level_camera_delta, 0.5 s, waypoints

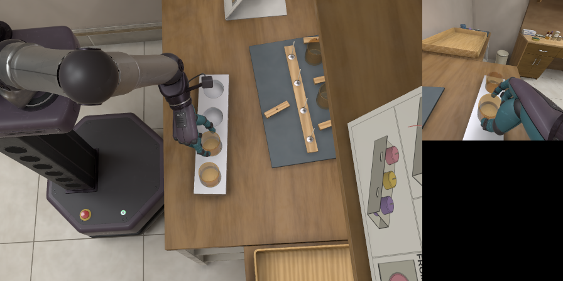R -98 1144 391, 46 88 -9, -19 0 -98, 34, tips 16 13 125, 16 80 126, 6 45 63, -10 43 56, -22 42 51. Base. Camera 2010, -8 94 32, 100 8 0

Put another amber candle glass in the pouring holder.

R500500500500500500510t499493500i499508500m500498508r500497506l501498504 B500500500
